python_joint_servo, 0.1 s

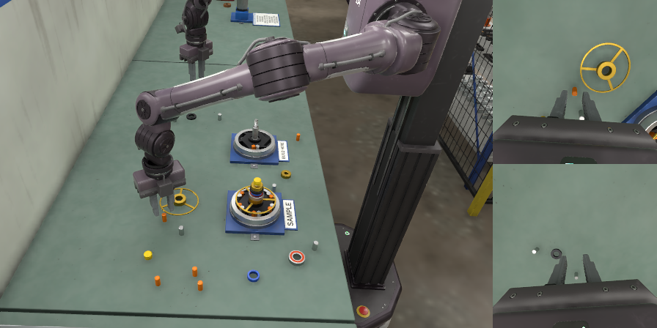R joints 98 37 -117 76 -70 11 -12, 566 -262 123, 0 0 -100, -62 -79 0, 29. L joints 92 34 -126 66 -58 15 -113, 576 301 46, 0 0 -100, -85 -52 0, 27. Torso joints 770. Base. Camera 377 1003 762, 0 -78 -62, -100 -4 5
right.servo_j([1.719, 0.648, -2.042, 1.333, -1.219, 0.196, -0.213])
right.gripper.move(0.029)
left.servo_j([1.611, 0.591, -2.202, 1.147, -1.014, 0.269, -1.967])
left.gripper.move(0.027)
torso.move(0.770)
base.move(0.000, 0.000, 0.000)

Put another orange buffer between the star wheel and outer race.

left.servo_j([1.586, 0.579, -2.204, 1.123, -0.996, 0.268, -1.970])
